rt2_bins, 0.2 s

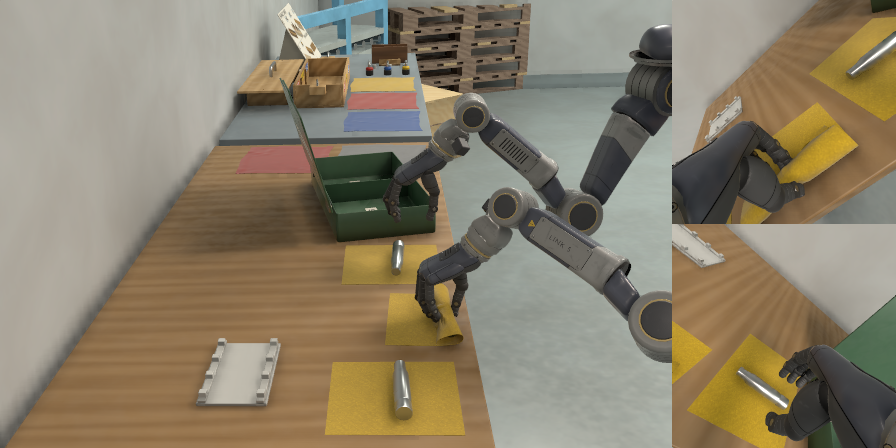R 575 -116 951, -1 0 -100, 100 0 -1, 50, tips 15 14 124, 21 79 126, 4 79 125, -12 80 122, -28 81 109. L 538 120 863, 4 0 -100, -100 6 -4, 22, tips 20 -19 126, 21 -57 127, 9 -54 128, -13 -50 122, -28 -49 109. Base. Camera 621 1350 1542, 7 -92 -38, -100 -6 -4

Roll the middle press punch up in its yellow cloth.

0 128 128 128 128 128 128 122 128 128 128 128 128 128 128 128 128 128 128 128 128 128 128 128 128 132 128 148 128 237 128 128 128 128 128 128 128 128 128 128 128 128 128 128 128 128 128 128
